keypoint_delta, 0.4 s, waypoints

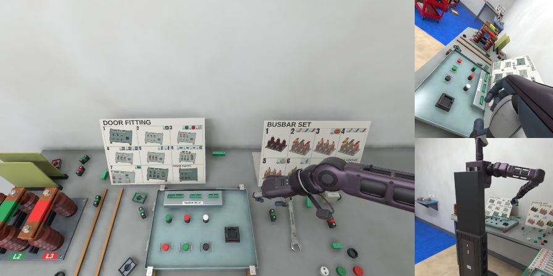R 175 563 243, 0 100 0, -97 0 22, 18, tips 14 18 91, 14 61 91, 5 37 62, -8 34 56, -18 33 50. Base. Head -9 49. Camera 821, 0 75 66, 100 0 0

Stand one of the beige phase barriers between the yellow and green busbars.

R501500500505500499496500501t500500501i500500500m500500499r500501499l500500500 B498607488
